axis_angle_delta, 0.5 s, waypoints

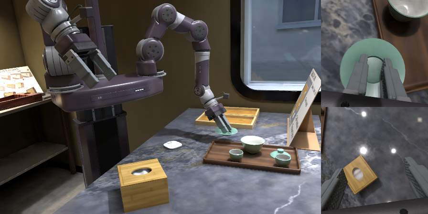R 418 -178 417, 43 39 -81, 67 -74 -1, 94. L 259 452 67, 58 13 -80, 23 -97 1, 24. Base. Camera 1040 -410 503, -81 52 -26, 56 83 -8

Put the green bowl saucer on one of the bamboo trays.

right position: 0.0 0.0 0.0; rotation: -0.52 -0.80 -0.28 0.1
left position: -8.1 10.4 0.2; rotation: 0.00 0.02 1.00 20.0; gripper: 2.6
base: 0.0 0.0 0.0
